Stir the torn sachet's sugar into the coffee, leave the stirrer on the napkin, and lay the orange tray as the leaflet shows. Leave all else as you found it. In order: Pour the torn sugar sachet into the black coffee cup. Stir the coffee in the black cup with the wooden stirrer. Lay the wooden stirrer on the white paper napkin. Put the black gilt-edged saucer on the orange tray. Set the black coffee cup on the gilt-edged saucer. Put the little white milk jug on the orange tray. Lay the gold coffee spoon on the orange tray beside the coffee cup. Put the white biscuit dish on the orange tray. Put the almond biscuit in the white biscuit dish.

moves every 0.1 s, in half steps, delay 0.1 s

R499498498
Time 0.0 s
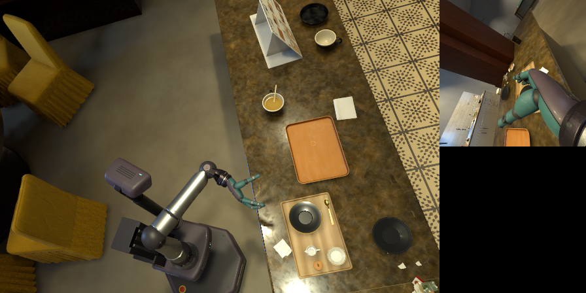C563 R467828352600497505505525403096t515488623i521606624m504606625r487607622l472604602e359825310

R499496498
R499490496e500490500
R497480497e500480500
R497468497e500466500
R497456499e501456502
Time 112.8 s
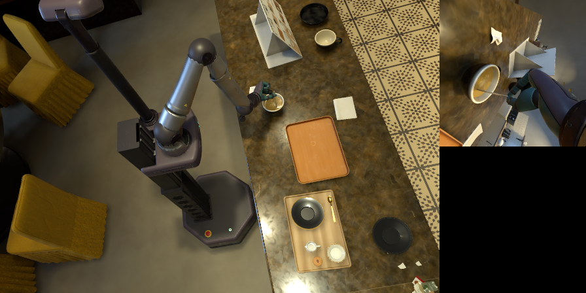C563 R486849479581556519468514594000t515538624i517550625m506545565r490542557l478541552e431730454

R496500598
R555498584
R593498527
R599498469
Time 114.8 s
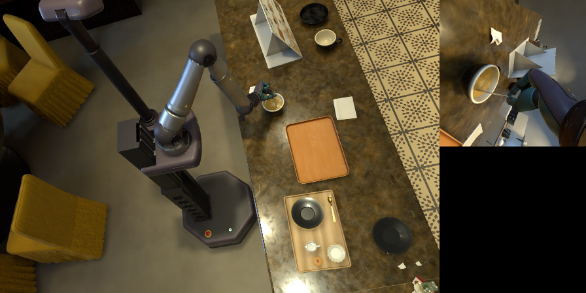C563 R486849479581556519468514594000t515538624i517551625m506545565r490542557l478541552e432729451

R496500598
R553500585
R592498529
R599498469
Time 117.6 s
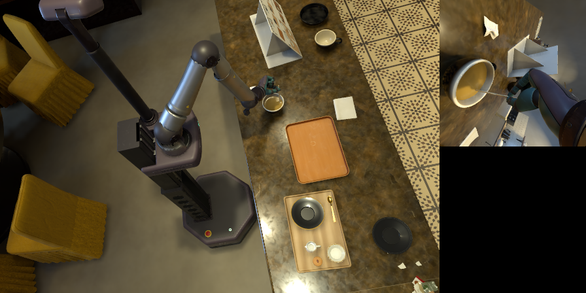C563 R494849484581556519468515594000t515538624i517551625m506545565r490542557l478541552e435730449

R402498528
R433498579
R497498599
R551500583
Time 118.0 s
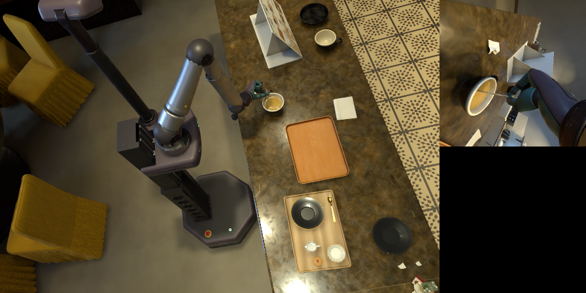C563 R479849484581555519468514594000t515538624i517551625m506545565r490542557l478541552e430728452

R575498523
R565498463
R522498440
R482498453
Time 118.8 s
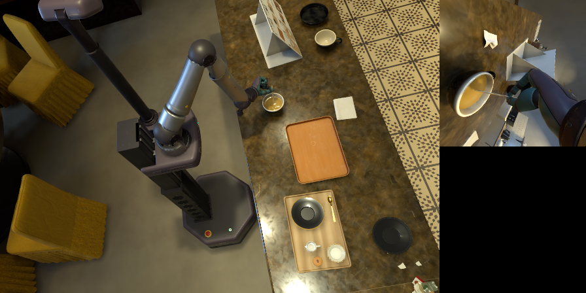C563 R486849487581556519468514594000t515538624i517551625m506545565r490542557l478541552e433729450

R495498493
R487498482
R473498474e494496502
R460498496e484496515
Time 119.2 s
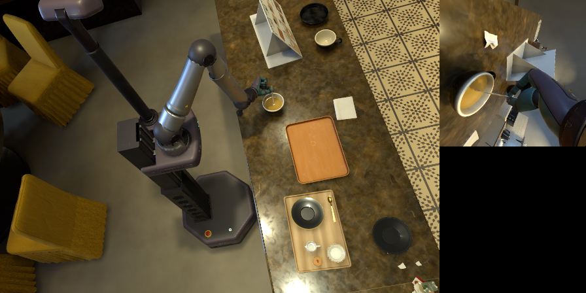C563 R486849486581556519468514594000t515538624i517551625m506545565r490542557l478541552e433729450

R457498533
R493498567
R538500571
R581498527
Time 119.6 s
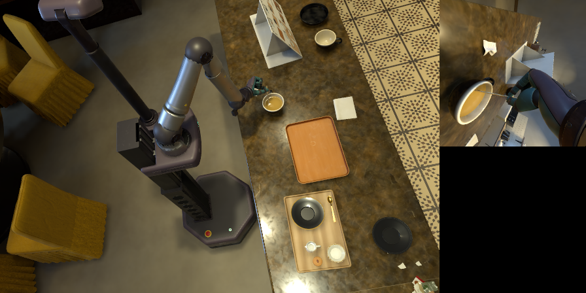C563 R480849489581556519468514594000t515538624i517551625m506545565r490542557l478541552e429728453

R592498472
R557498414
R504498392
R438498414
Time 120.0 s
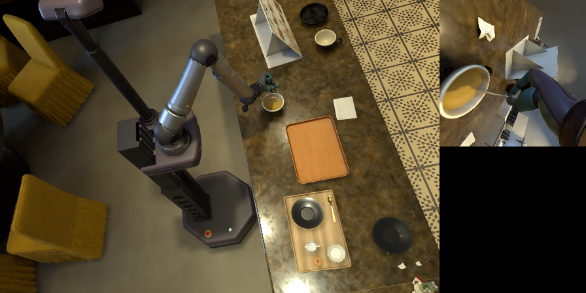C563 R494850489581556519468515594000t515538624i517551625m506545565r490542557l478541552e435730450

R400496461
R402498530
R434498580
R499500599
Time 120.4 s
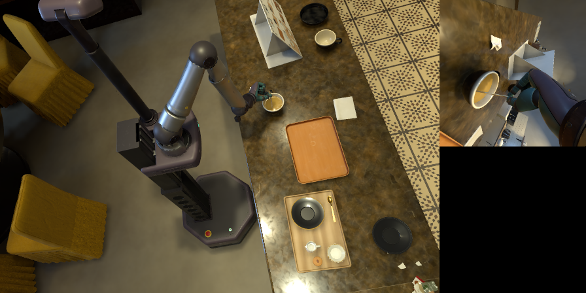C563 R481849480581556519468514594000t515538624i517551625m506545565r490542557l478541552e433728449

R553500585
R592498527
R598496470
R559498414
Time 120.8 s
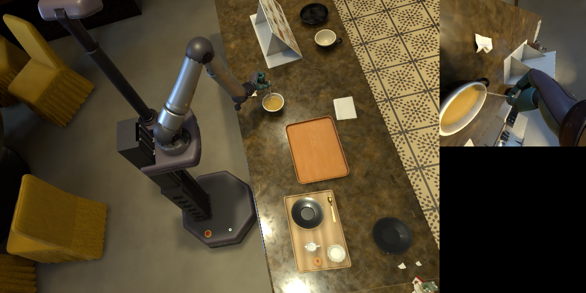C563 R486849495581555519468515594000t515538624i517551625m506545565r490542557l478541552e431729453

R504498392
R438498414
R400498461
R402498530
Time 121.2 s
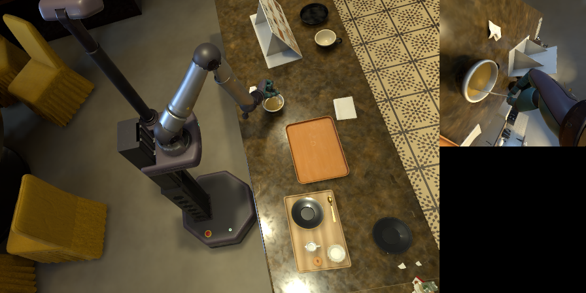C563 R491849480581556519468514594000t515538624i517551625m506545565r490542557l478541552e437729445

R434498580
R497500599
R553500585
R593498527
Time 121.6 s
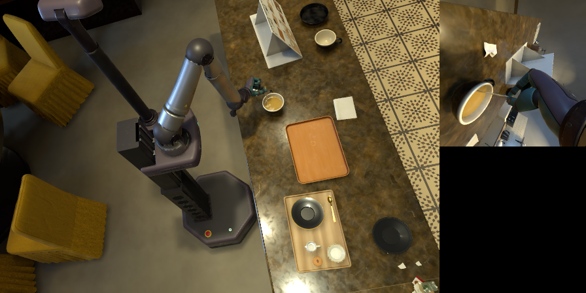C563 R479849489581555519468515594000t515538624i517551625m506545565r490542557l478541552e431728451

R599496469
R559498414
R504498392
R438498414
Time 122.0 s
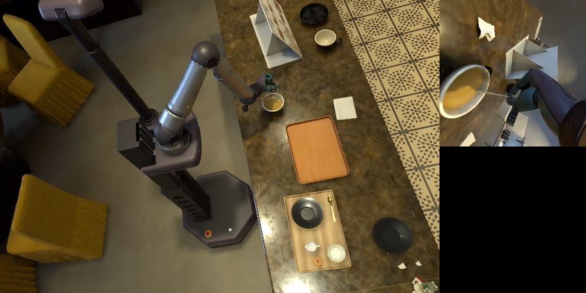C563 R494850486581556519468515594000t515538624i517551625m506545565r490542557l478541552e437729445

R402498462
R419498524
R464498563
R510500556
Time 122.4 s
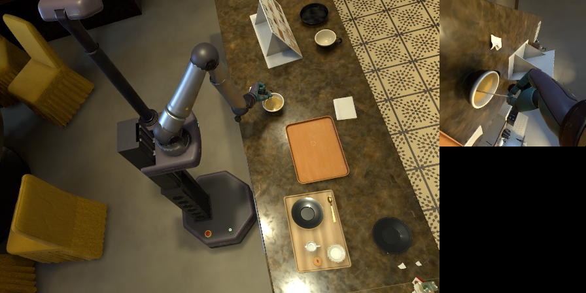C563 R482849480581556519468514594000t515538624i517551625m506545565r490542557l478541552e435727446

R534500523
R531498497
hold
hold
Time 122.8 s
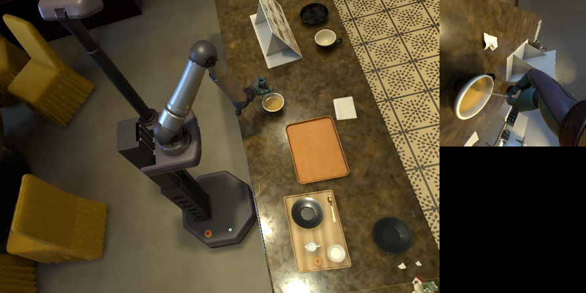C563 R486849487581556519468515594000t515538624i517551625m506545565r490542557l478541552e434728448

hold
R499498498
hold
R499482496
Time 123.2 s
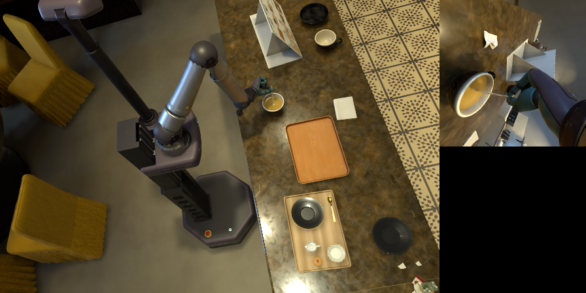C563 R486849487581556519468514594000t515538624i517551625m506545565r490542557l478541552e434728448

R497458497
R497428497
R499412496
R506414493507504502500
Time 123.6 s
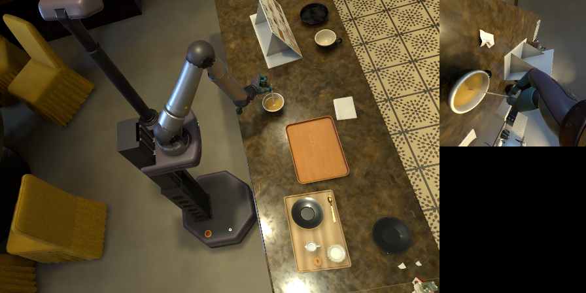C563 R486844487581556519468514594000t515538624i517551625m506545565r490542557l478541552e431724445

R517430487515508505500
R533450481528516511500
R551464472540522515500
R563478468547528517500
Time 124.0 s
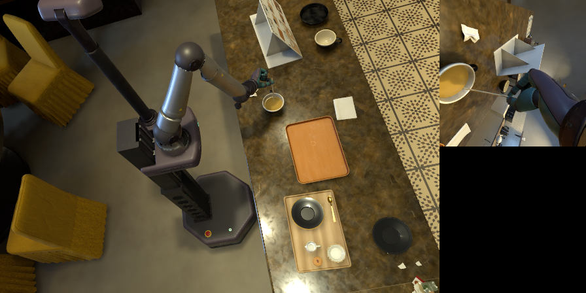C563 R489831485580556520472507596000t515538624i517551625m506545565r490542557l478541552e426716437

R568488464550530520500
R572494464550530520500
R576500463551530521500
R582506463549530522500t502507498
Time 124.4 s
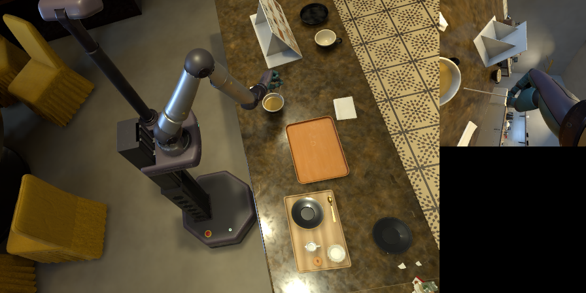C563 R502828479577560523492473596000t515538624i517551625m506545565r490542557l478541552e437722430

R588512462550530524500e562552472
R595522462548530527500
R601530462547530529500
R611542460545530530500
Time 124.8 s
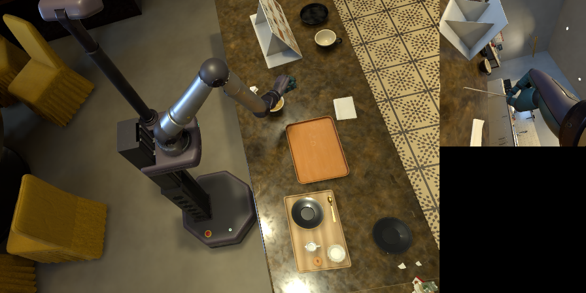C563 R518831474571564528515447584000t515538624i517551625m506545565r490542557l478541552e448731424

R619550459544530532500
R624558460542528533500
R626564459541528536500
R622568456539530536500
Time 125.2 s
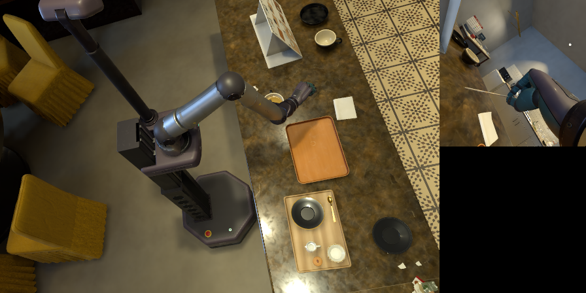C563 R539841468563570534540434563000t515538624i517551625m506545565r490542557l478541552e459747417

R618570456539532536500
R609568455537534535500
R601568456537536535500
R587566459532534533500
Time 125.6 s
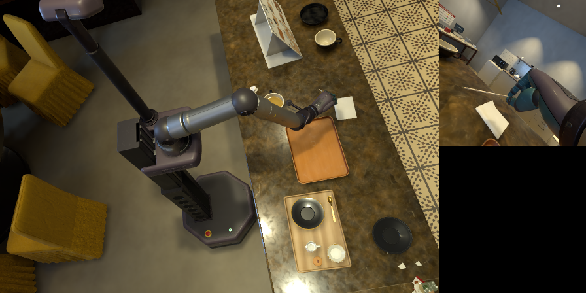C563 R559853461553575540565434538000t515538624i517551625m506545565r490542557l478541552e466764412

R574566464528530528500
R554560473519524521500
R535554480512516515500
R517538489507510508500
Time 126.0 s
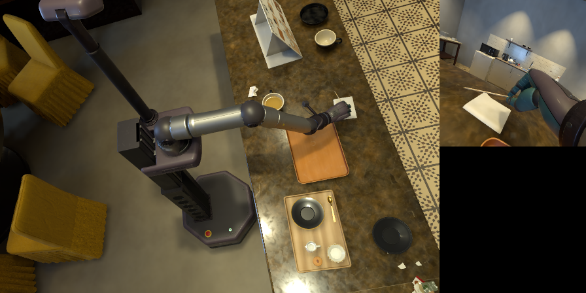C563 R571863456548576543579441517000t515538624i517551625m506545565r490542557l478541552e469776410

hold
R499506498
hold
hold
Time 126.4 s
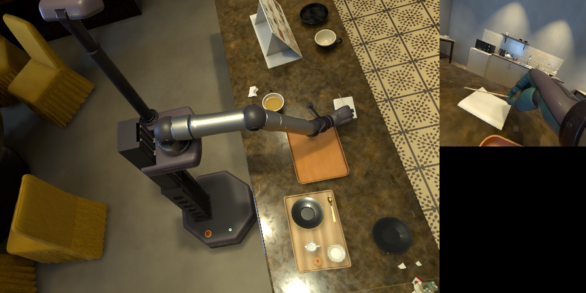C563 R573869454547577544581443512000t515538624i517550625m506545565r490542557l478541552e469781410

R497500499
R499512498
R499526498
R499538498
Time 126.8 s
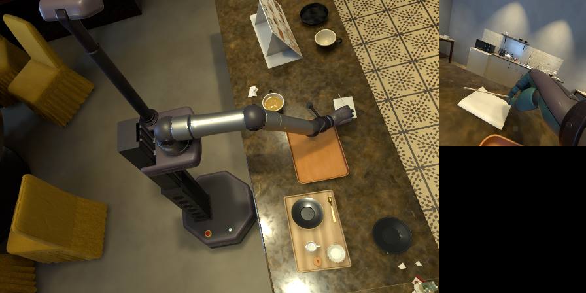C563 R573869454547577544581443512000t515538624i517551625m506545565r490542557l478541552e469782410

R499538498
R499532498
R497522499
hold
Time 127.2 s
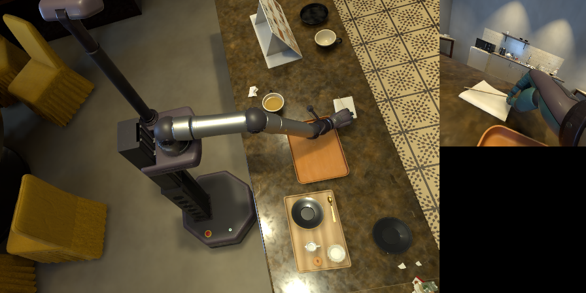C563 R574876454547577544581443512000t515538624i517551625m506545565r490542557l478541552e469789411

Rt500507498i501492497
hold
hold
Rt501504499i501496499
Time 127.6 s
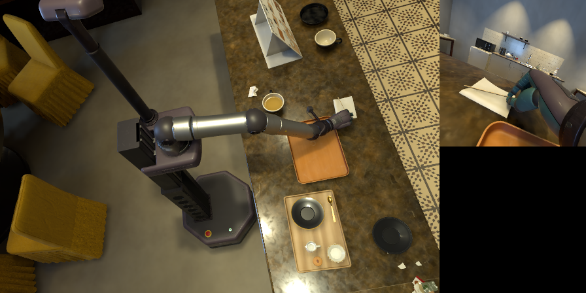C563 R573877454547577544581443512000t515538624i517550625m506545565r490542557l478541552e469790411

Rt501500500i500501500
Rt501498500i500502500
Rt500496500i499506501
Rt500492500i498513500m500499502r500500502l500500502
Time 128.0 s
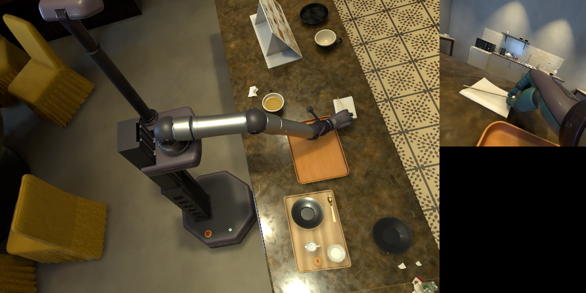C563 R573877454547577544581443512000t515536625i517550625m506545565r490542557l478541552e469790411

Rt500492499i498516499m500499505
Rt500497500i499510499m500499507r500497504l501497503
Ri500504500m500499504r500497504l501498503
Rm500499503r500498504l501499503
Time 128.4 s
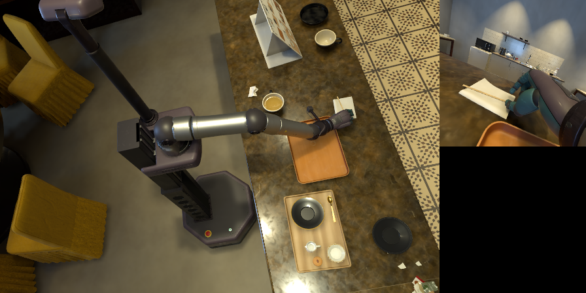C563 R573877454547577544581443512009t515530624i515564625m506544571r490540561l479539555e469790411

Ri500499500m500500502l500500502
Rm500500502r500500502l500500502
Rm500501502l500500502
Rt499500500r500501501
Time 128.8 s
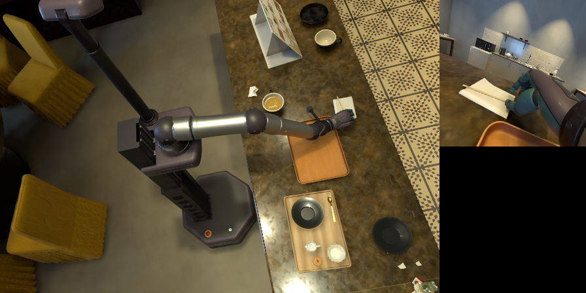C563 R573877454547577544581443512008t515530624i516564625m507543573r490539564l479539558e469790411

Rr500501501
R497490499r500501501
R497478499
R499458498
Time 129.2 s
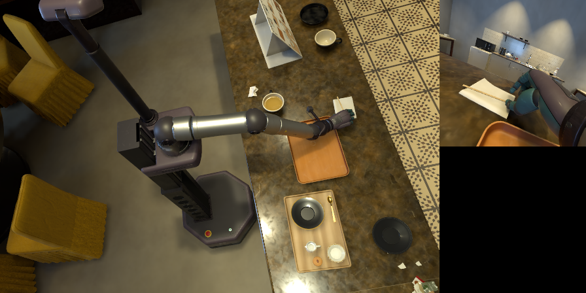C563 R573877454547577544581443512008t515531624i516564625m507544574r490540566l479539559e469789411

R499438498
R497430499
R497432497
R497450497
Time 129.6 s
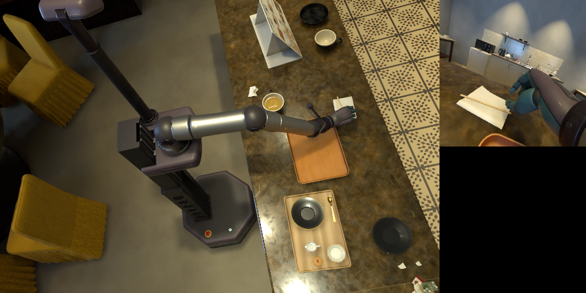C563 R574869454547576544581443512008t515530624i516564625m507544574r490540566l479539559e469782410

hold
R497488499
hold
hold
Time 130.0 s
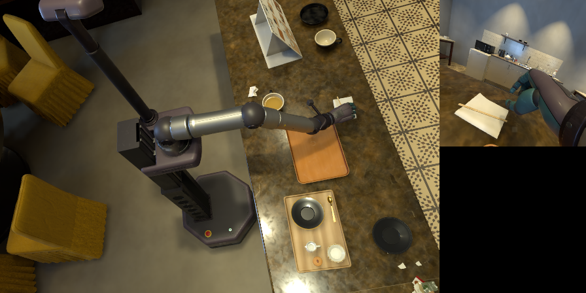C563 R573862454547577544581443512008t515530624i516564625m507544574r490540566l479539559e469776409

R497498499
Rt500499500i500502501m500500501
Rt500490502i500512503m499501510
Rt500475502i500525502m498514534
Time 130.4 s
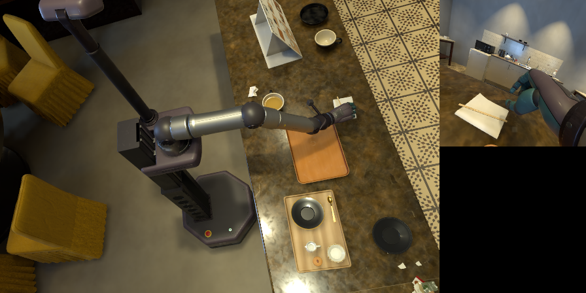C563 R573862454547577544581443512009t515530624i515564626m507544574r490540566l479539559e469776409

Rt500465500i503530500m497542547
Rt501468497i507528497m499556537
Ri506518496m502542514
Ri505508498m503524501
